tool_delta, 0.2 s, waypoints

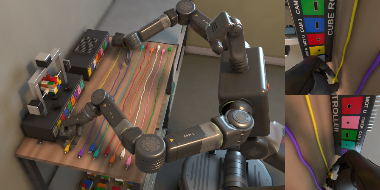R -110 918 1321, 20 64 74, -97 0 26, 4, tips 15 33 124, 15 60 126, 6 44 74, -10 40 66, -21 39 59. L -286 917 655, -19 64 -75, 97 0 -24, 3, tips 15 -34 125, 15 -60 126, 6 -44 74, -10 -40 66, -21 -39 60. Base. Camera 930, 0 70 71, 100 0 0

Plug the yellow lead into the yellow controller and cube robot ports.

R494501489499500499497t500506499i501494498m500500497r500500497l500500498 L491500492501501500497t501489496i502511495m500500497r500500497l501500497 B500500500
